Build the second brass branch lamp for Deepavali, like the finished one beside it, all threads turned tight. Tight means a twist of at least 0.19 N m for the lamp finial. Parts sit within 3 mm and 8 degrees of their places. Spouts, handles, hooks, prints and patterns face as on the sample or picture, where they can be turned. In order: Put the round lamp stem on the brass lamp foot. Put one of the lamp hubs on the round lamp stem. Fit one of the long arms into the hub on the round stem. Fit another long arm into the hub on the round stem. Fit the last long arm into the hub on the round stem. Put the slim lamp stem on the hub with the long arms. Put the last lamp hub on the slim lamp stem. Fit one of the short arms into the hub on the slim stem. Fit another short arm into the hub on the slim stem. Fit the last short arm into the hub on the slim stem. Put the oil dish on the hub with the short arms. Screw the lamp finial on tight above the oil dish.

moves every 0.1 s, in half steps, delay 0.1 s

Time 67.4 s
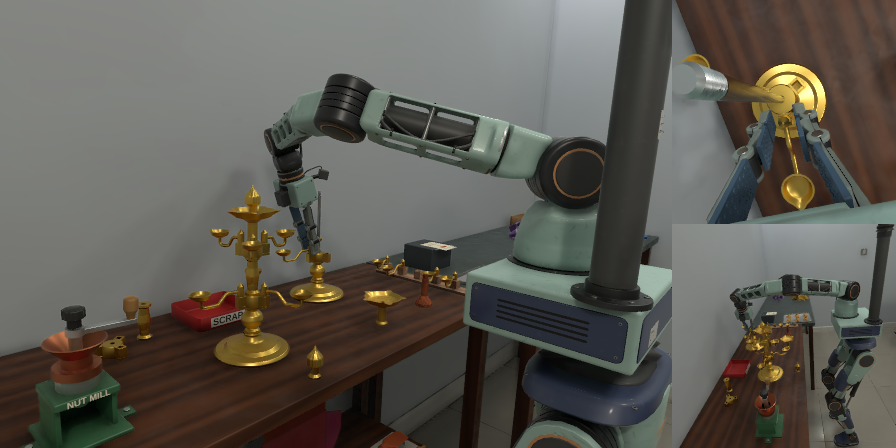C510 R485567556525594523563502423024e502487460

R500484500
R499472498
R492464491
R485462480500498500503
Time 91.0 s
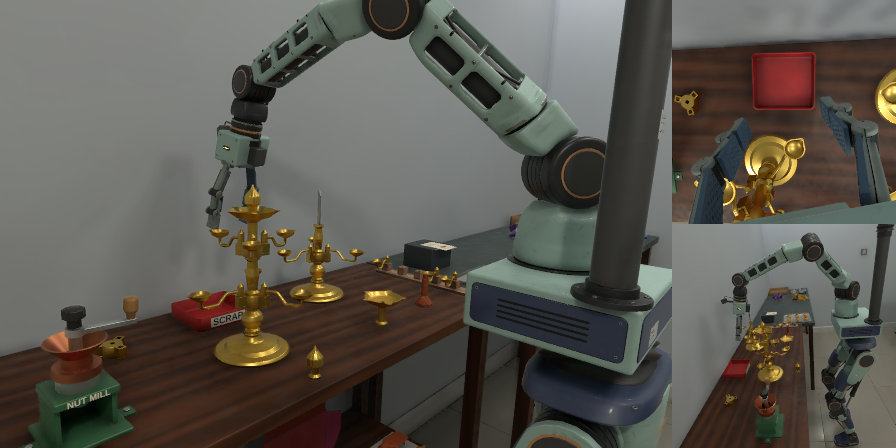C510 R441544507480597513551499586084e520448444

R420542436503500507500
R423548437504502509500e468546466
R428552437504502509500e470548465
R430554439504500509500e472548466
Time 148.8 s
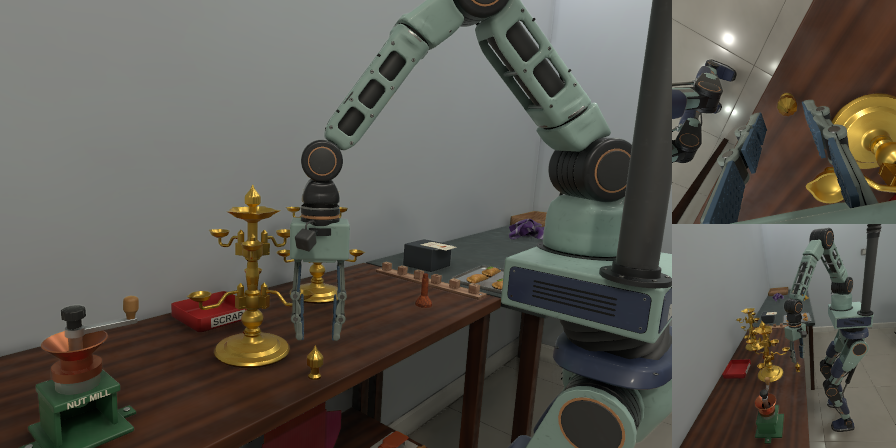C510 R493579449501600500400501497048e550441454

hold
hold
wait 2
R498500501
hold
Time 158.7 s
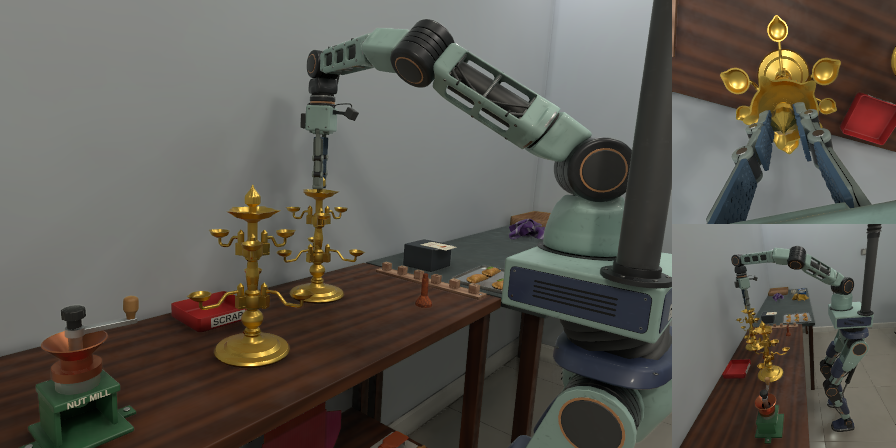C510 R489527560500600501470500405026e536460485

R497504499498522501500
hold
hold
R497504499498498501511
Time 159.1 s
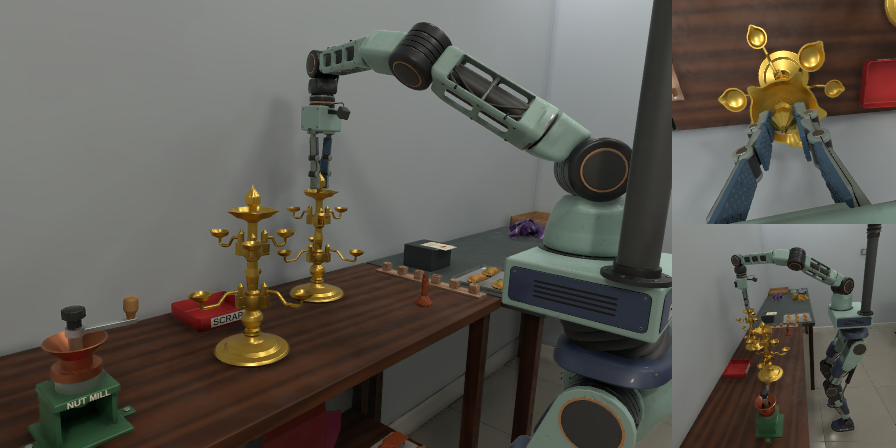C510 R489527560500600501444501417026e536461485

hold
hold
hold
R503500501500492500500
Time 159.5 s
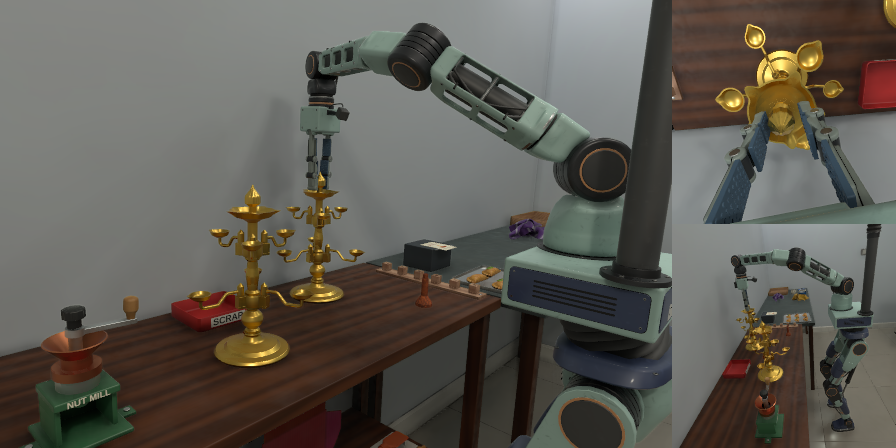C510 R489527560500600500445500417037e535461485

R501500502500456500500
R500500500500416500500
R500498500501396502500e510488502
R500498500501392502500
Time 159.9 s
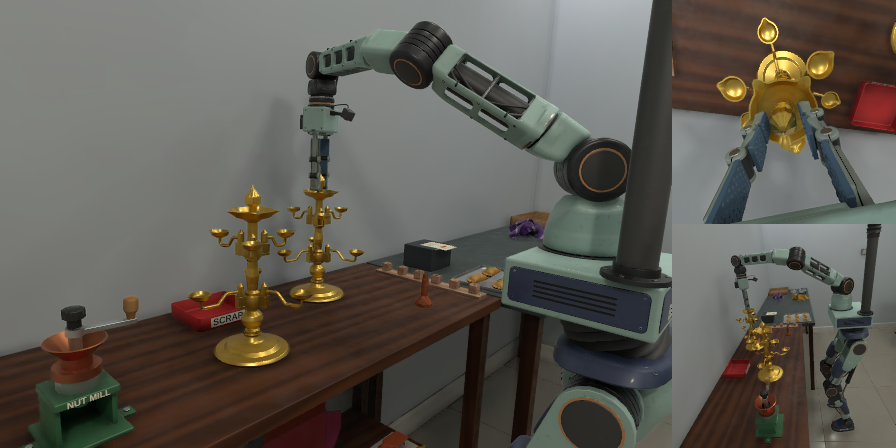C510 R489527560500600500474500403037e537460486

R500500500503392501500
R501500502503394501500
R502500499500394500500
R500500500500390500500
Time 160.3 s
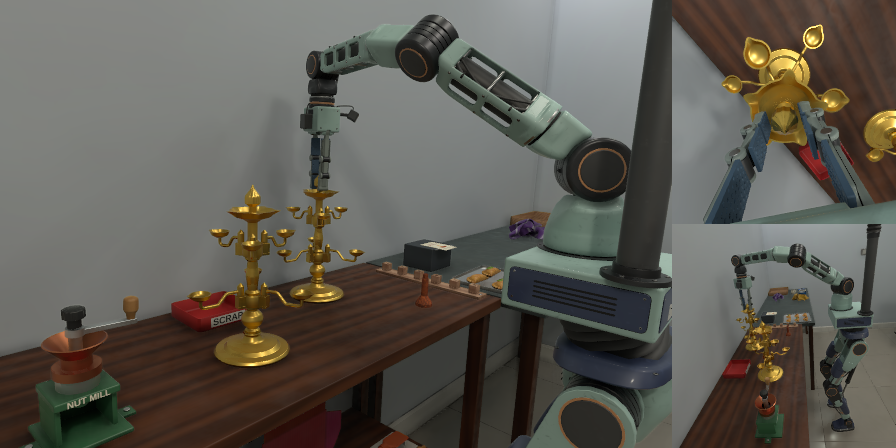C510 R489527560499600500543501409037e539457487

R501500502500392500500e510492509
R500498500501392502500
R500498500503394501500
R502498499502394499500
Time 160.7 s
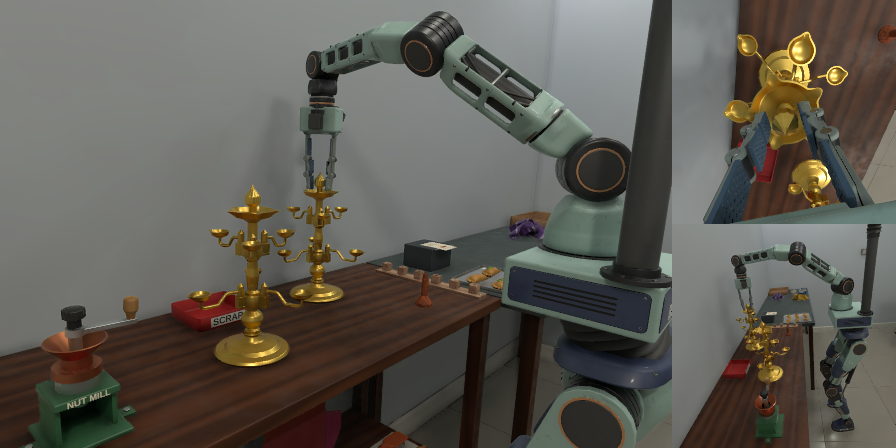C510 R489527560500600500598500479037e542454489

R500500500500392500500
R498500501500392500500
R500500500500392500500e510494509
R500500500501392502500
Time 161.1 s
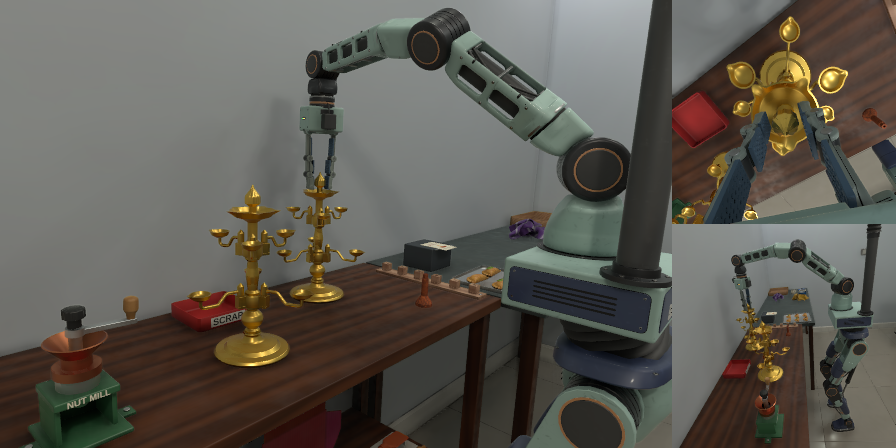C510 R489527560500600500589500546037e545452492

R500500500501392502500
R500500500502392499500
R500500500502392499500
R500498500500392500500
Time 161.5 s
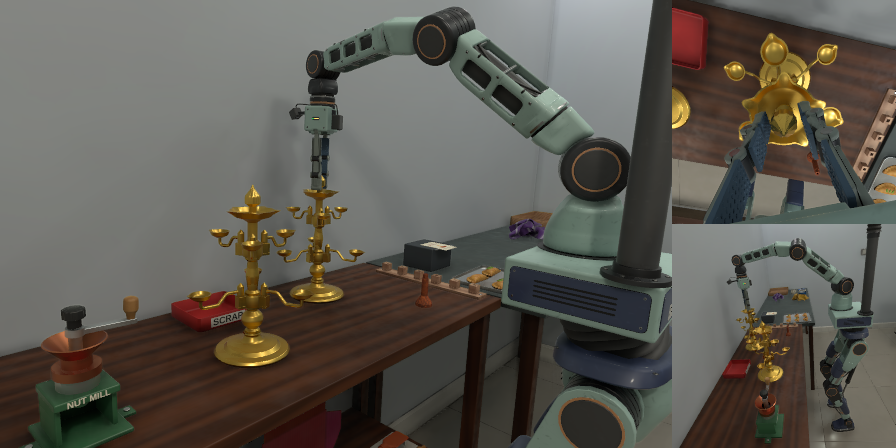C510 R489527560500600500528500596037e548450494

R502498499500392500500e511496511
R500500500500392500500
R499500498500392500500
R501500502501392502500
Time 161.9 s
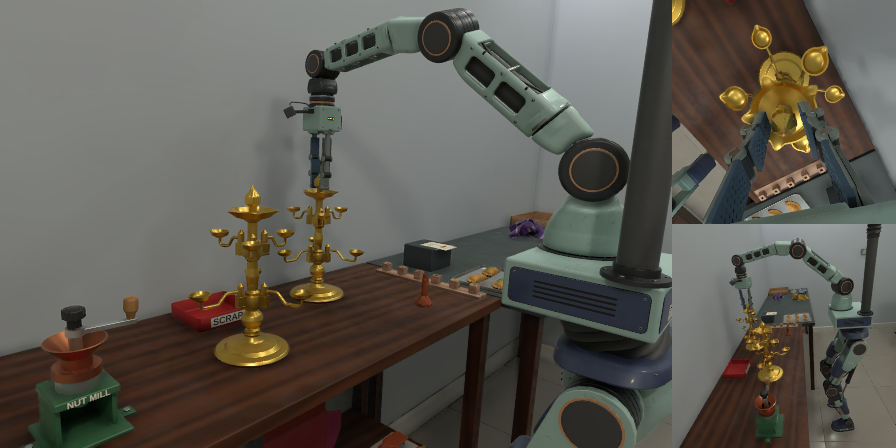C510 R489527560500600500441500581037e551449497

R501500502501392502500
R500500500501392502500e510496509
R500500500502392499500
R499500498502402499500
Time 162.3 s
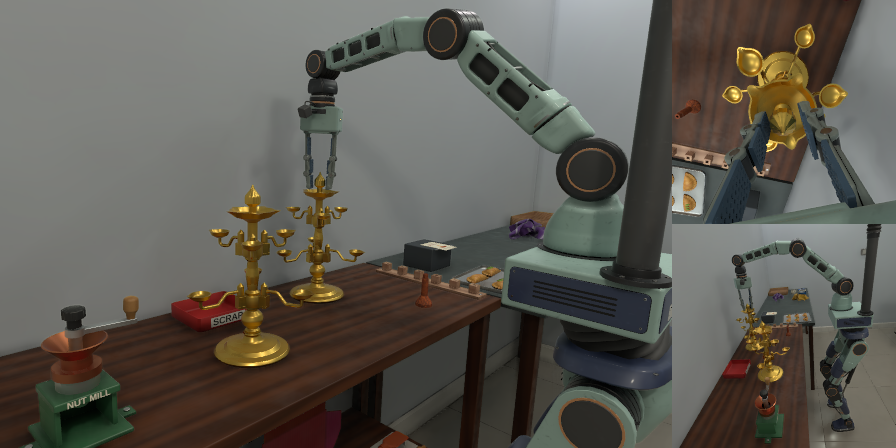C510 R489527560499600500401500513037e554448500

R500498500500438500500
hold
hold
R500502500500500500487
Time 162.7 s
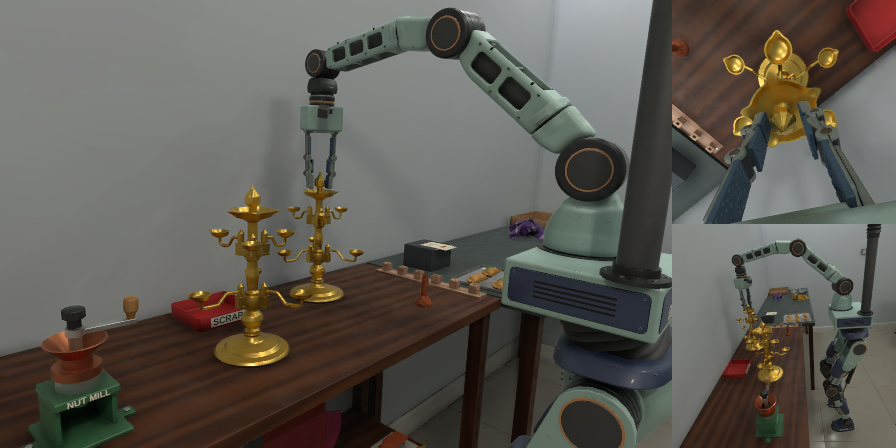C510 R489527560500600500406500466037e555448502

hold
hold
hold
R497500499500508500500
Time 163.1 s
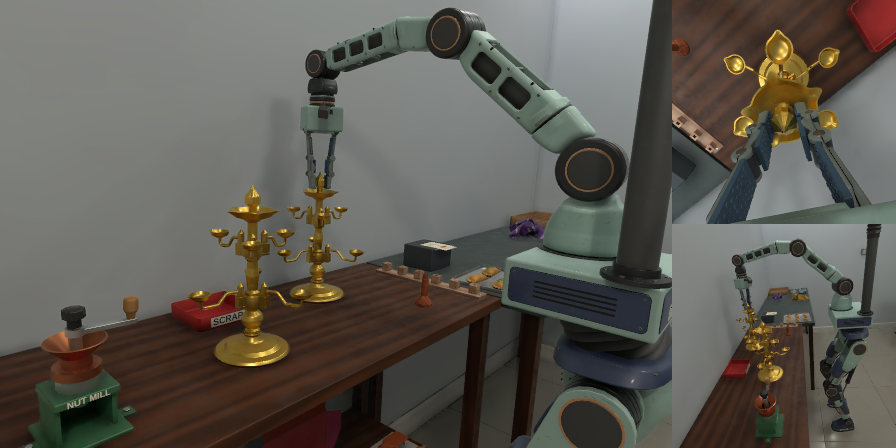C510 R489527560500600500406500466027e555448502

R497500499500548500496
R497500499500588500500
R497500499498610501500
R497500499498614501500
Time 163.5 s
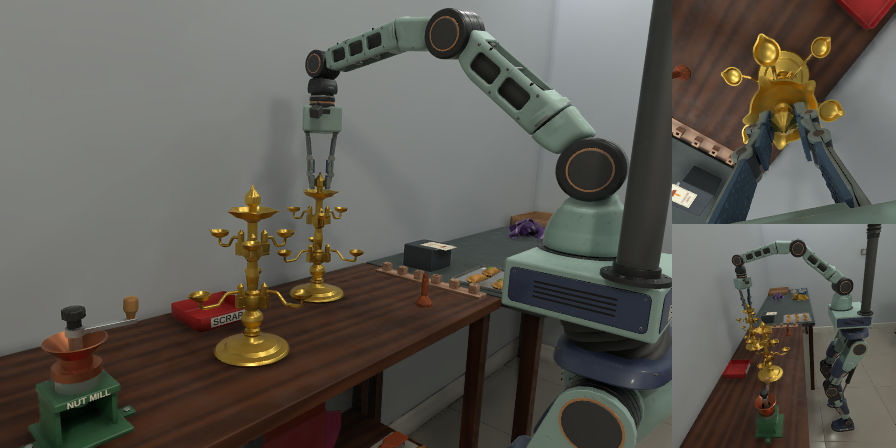C510 R489527560500600500400500498026e554448501

R497500499500612500500e483504481
R497500499500612500500
R497500499500614500500
R496500500500614500500
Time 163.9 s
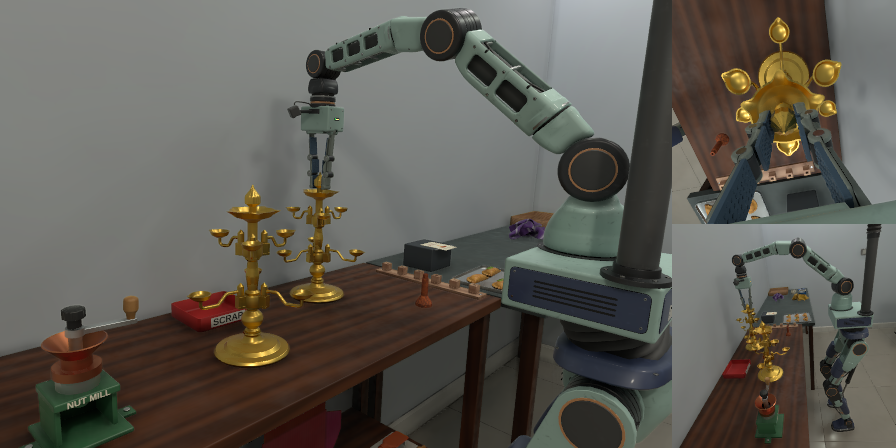C510 R490527560500600500432500573026e551448498

R496500500500612500500
R496500500498612501500e480510484
R496500500498614501500
R496500500498612501500
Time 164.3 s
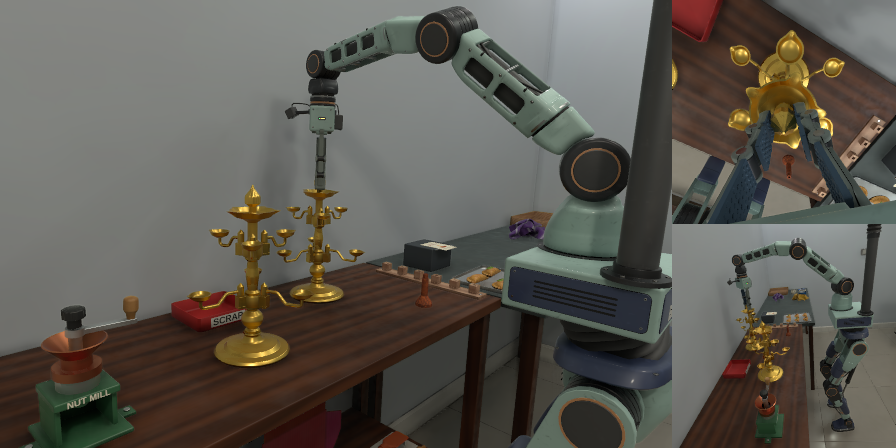C510 R490527560500600500509500600026e548450494

R496500500498612501500
R496502500498612501500
R496502502500612500500
R496502502500614500500e481514486
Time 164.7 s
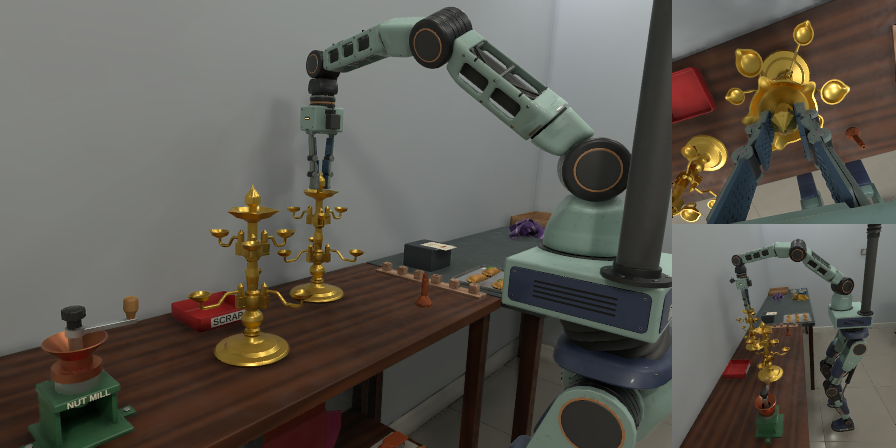C510 R490527560500600500580500560026e545452492

R496502502500612500500
R496502502500614500500
R496502502500614500500
R496502502500612500500
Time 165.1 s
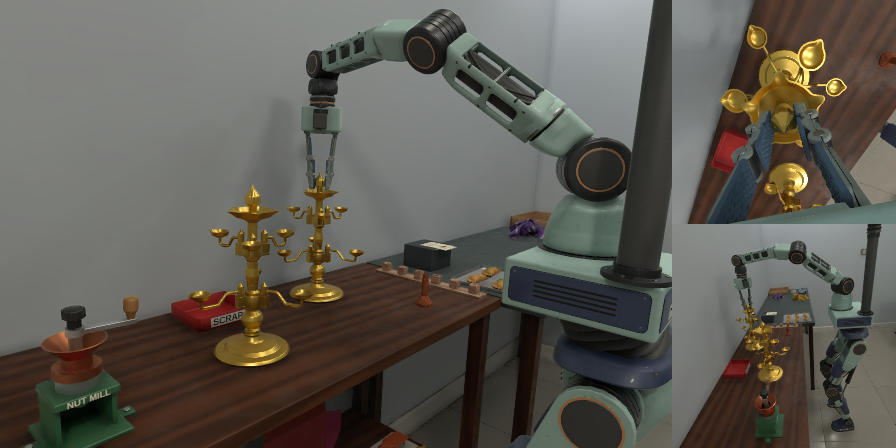C510 R489527560500600500598500480026e542454489

R498502501500614500500e483516490
R498502501497612499500
R498502501497612499500
R498502501499614498500e483520490
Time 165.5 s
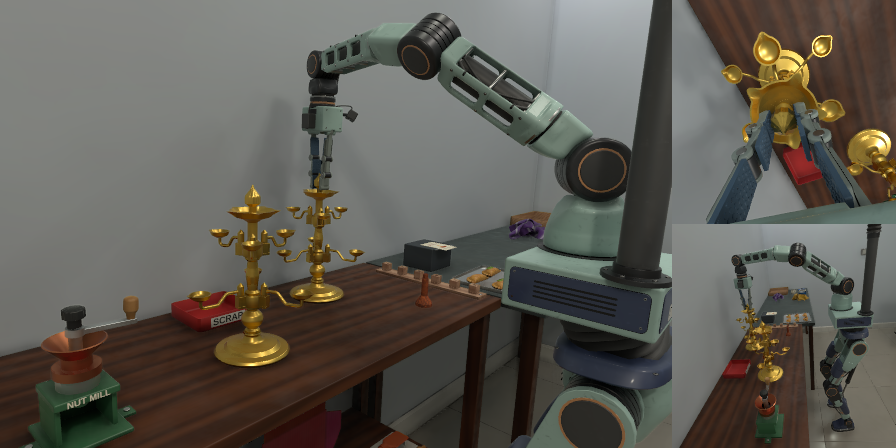C510 R489527560500600500552500415026e539457487

R498502501500614500500
R498502501500612500500
R498502501499610498500
R497502499499604498500
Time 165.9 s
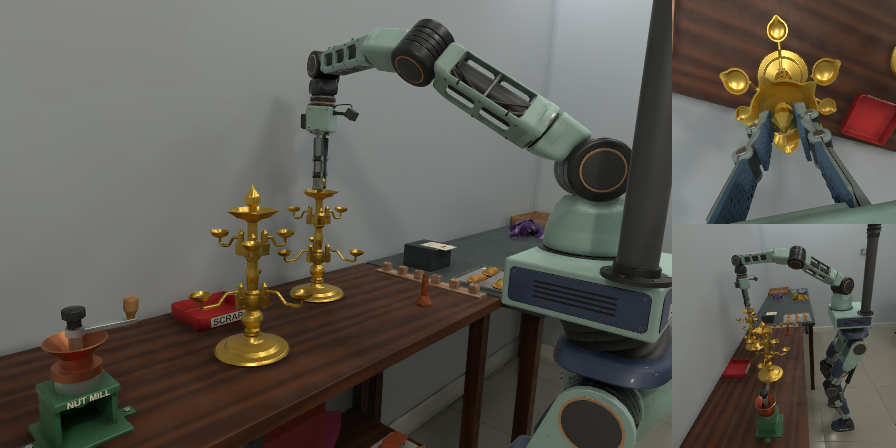C510 R489527560499600500470500405026e537460485

R497502499500566500500e489514494
R497502499500524500500
hold
hold
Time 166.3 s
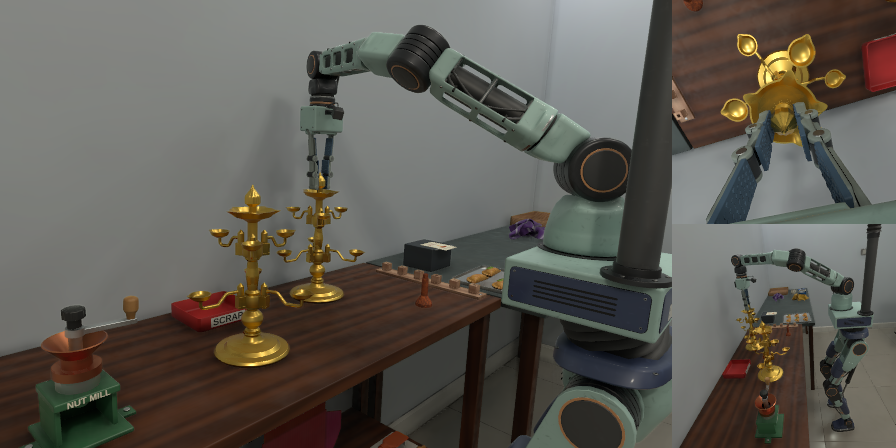C510 R489527560500600500428500430026e535463485

R497502499500500500510
hold
hold
hold
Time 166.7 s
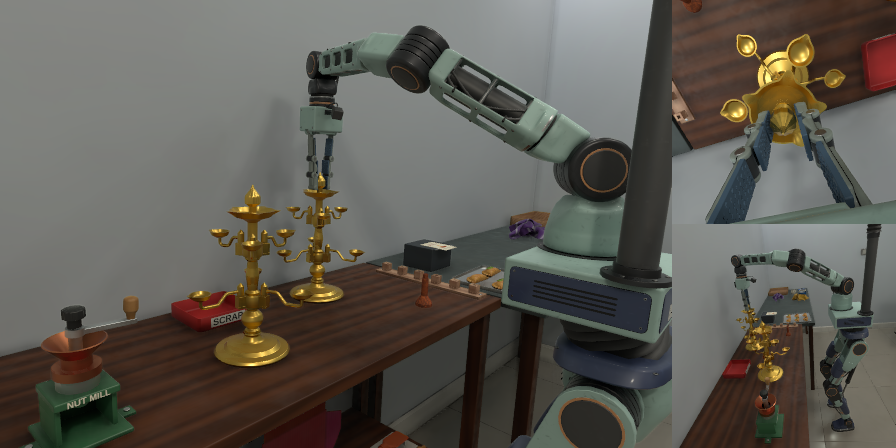C510 R489527560500600500428500431033e535463485

R501498502500492500500
R501500502501452502500
R500500500501410502500
R502500499500392500500
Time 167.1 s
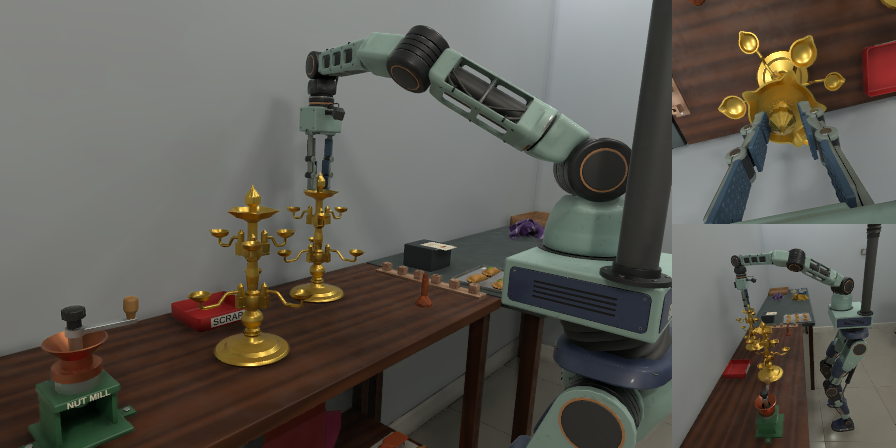C510 R489527560500600500432500426036e535462485

R500500500500390500500
R500500500501388502500e511488504
R502498499503390501500
R500498500503388501500
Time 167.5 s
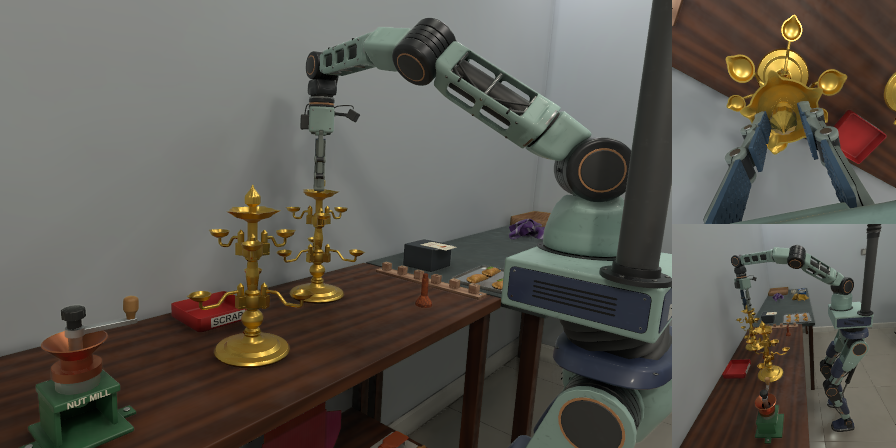C510 R489527560500600500516500401036e538459487

R501500502500388500500
R500500500500388500500
R500500500500390500500e511490506
R499500498501388502500
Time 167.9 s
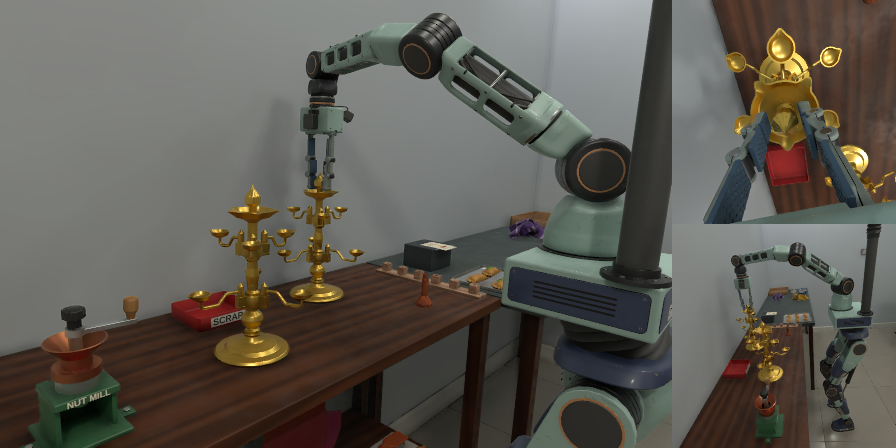C510 R489527560500600500584500445036e541455489

R500500500501390502500
R501500502502388499500
R500500500502388499500
R500500500500390500500
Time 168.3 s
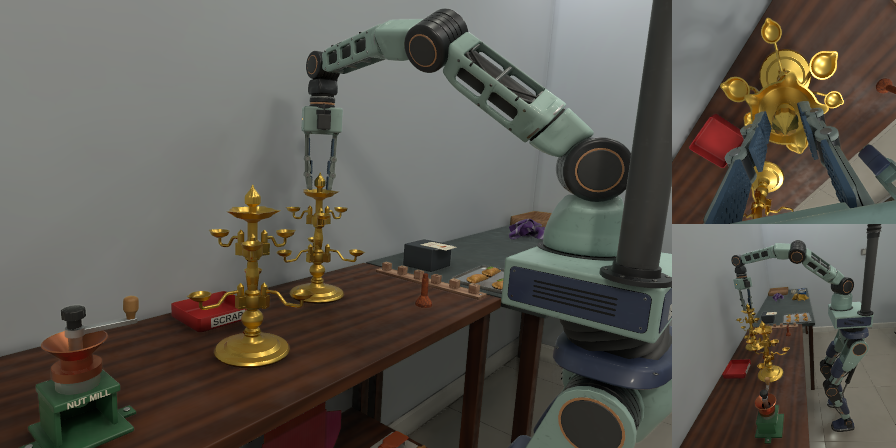C510 R489527560500600500596500526036e544453491

R502498499500390500500e510492509
R500498500501390502500
R497500499501390502500
R501500502502390499500
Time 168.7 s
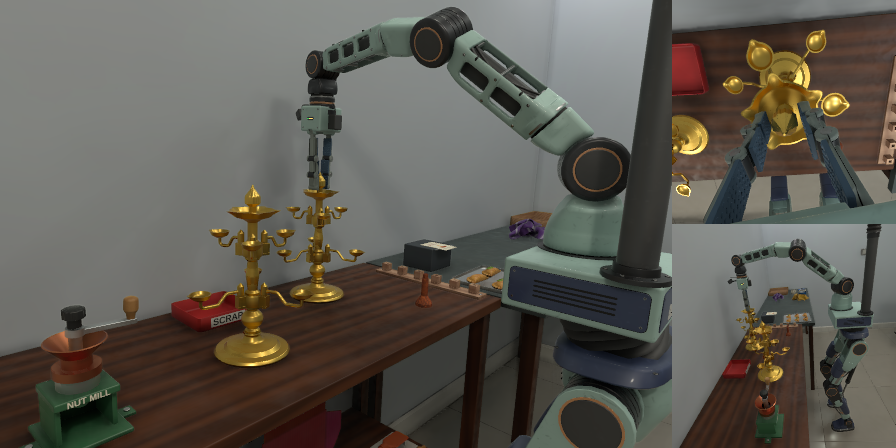C510 R489527560500600500545500589036e547451493

R501500502502388499500
R500500500500386500500
R500500500500388500500e511496511
R500500500501388502500
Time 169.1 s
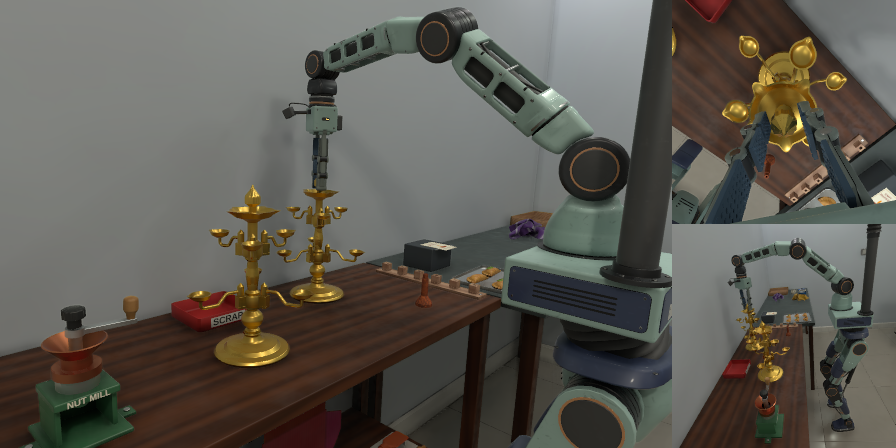C510 R489527560500600500464500593036e550449497

R500500500501390502500
R502500499500390500500
R500500500502390499500
R500500500502388499500
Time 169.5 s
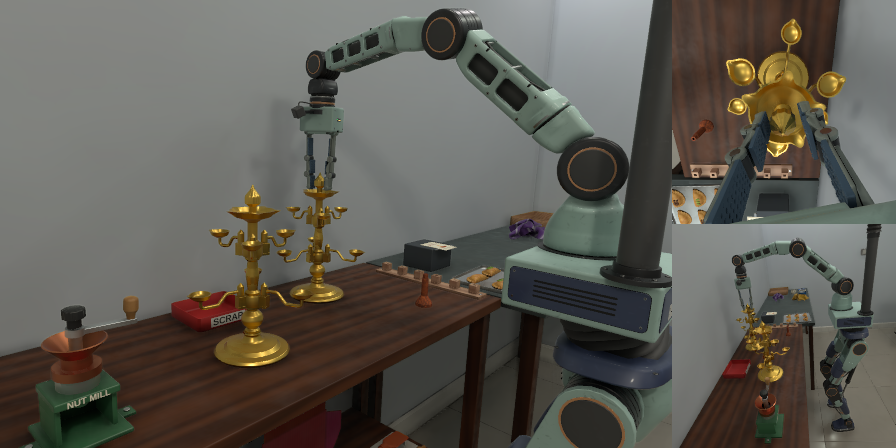C510 R489527560500600500407500536036e553448500

R500498500500394500500e508500509
R500500500500436500500
R500502500500476500500
R500500500
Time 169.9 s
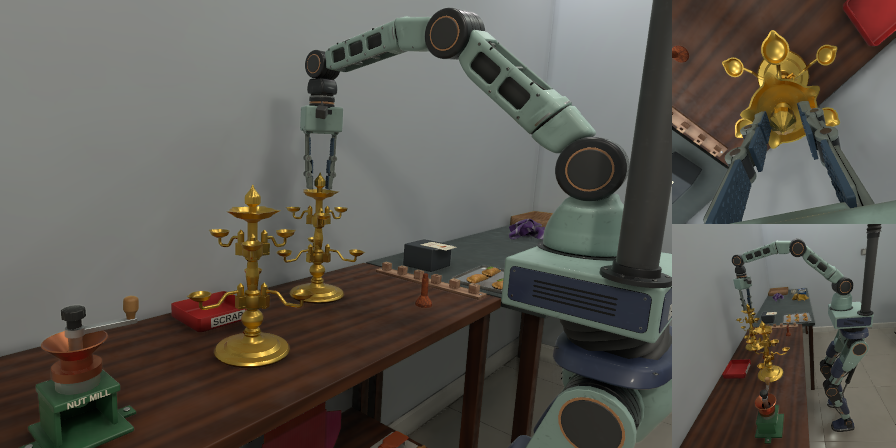C510 R489527560500600500404500471036e555448502

R501500502500500500487
R500500500
hold
hold
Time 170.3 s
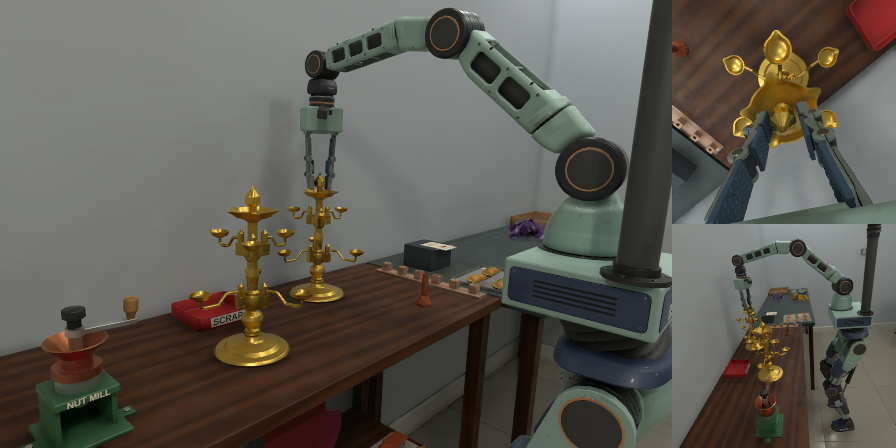C510 R489527560500600500406500467028e555448502

R497500499500508500500
R499500498500548500500
R499500498498588501500
R497500499498608501500
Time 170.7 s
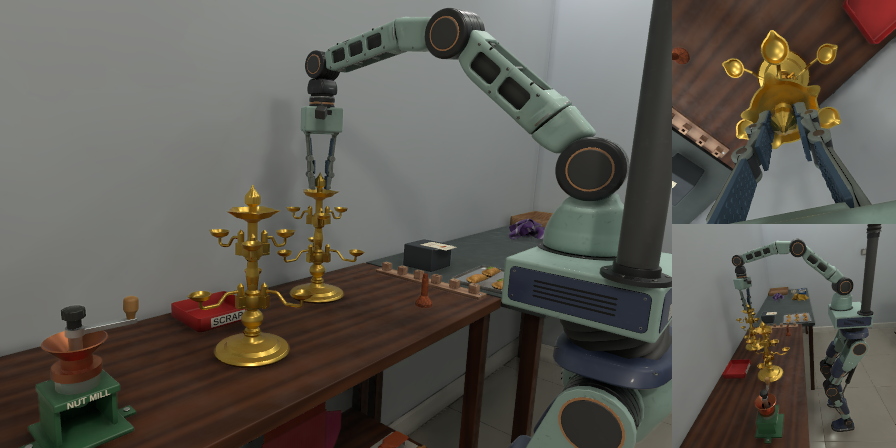C510 R489527560500600500402500481026e554448501

R497500499500610500500
R497500499500610500500
R497500499500612500500e483506481
R497500499500614500500
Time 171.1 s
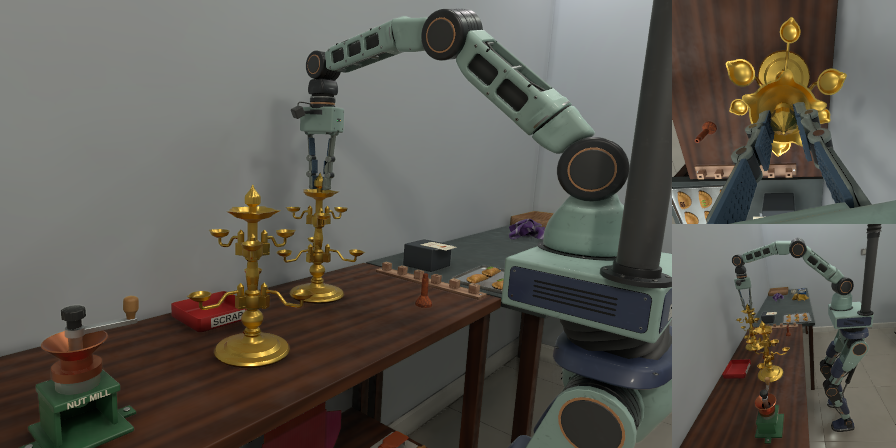C510 R490527560500600500419500558026e552448499

R496500500500612500500
R496500500498610501500
R496500500498610501500
R496500500498614501500e481510486
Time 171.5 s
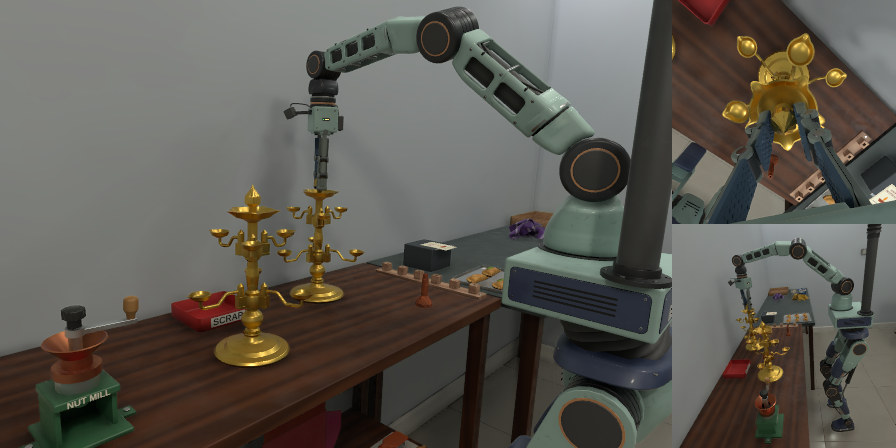C510 R490527560500600500489500599026e549449495

R496500500500612500500
R496500500500612500500
R496500502500612500500
R496502502500612500500
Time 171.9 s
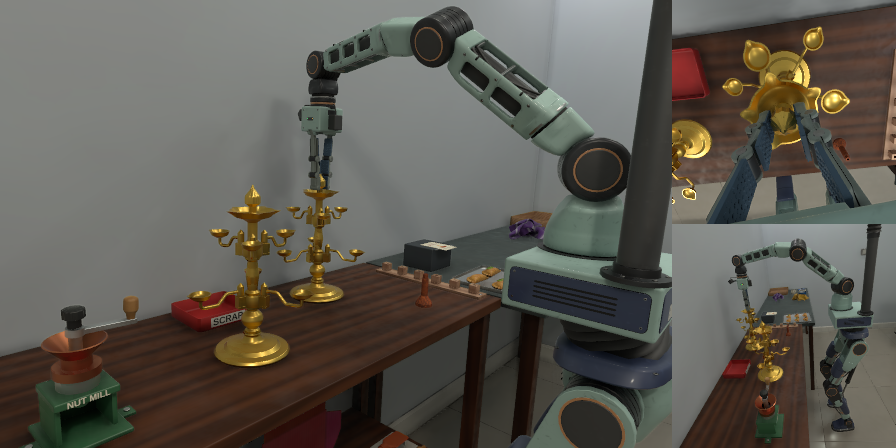C510 R490527560500600500567500575026e546451492

R496502502500612500500e482516488
R496502502500612500500
R496502502500612500500
R496502502500614500500
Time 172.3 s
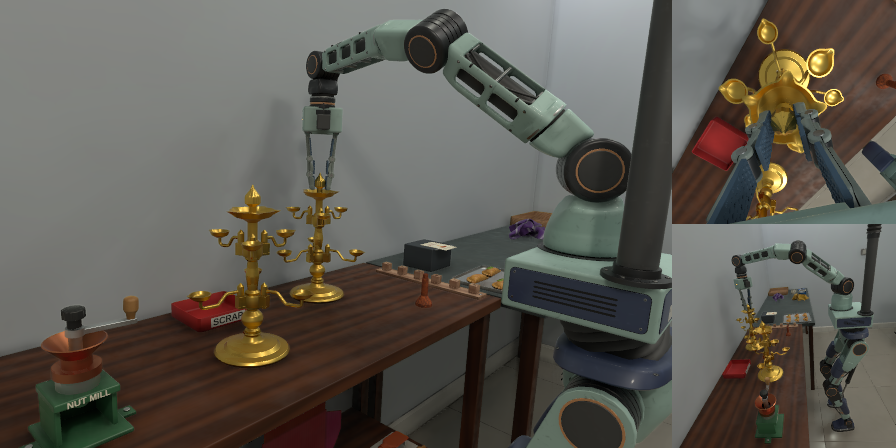C510 R490527560500600500600500501026e543454490

R496502502498614501500
R498502501498610501500e481516491
R498502501499612498500
R498502501499612498500
